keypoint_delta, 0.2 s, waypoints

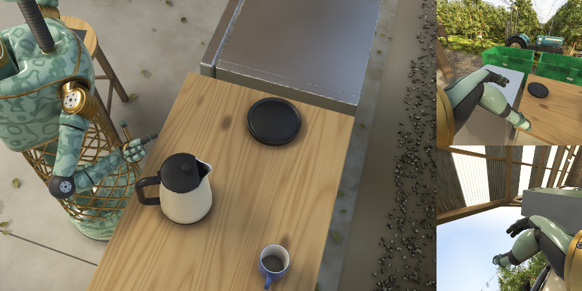R -184 1027 584, 74 -67 3, -37 -44 -82, 54, tips 13 6 105, 18 72 106, 3 73 105. L -206 949 1072, 29 67 -69, -93 1 -38, 81, tips 13 10 103, 18 -89 104, 3 -89 105. Camera 1300, 0 87 49, 100 0 0

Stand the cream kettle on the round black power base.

R460532475502505495517519494t500501499i500500499m500500500 L500500500500501500500501500
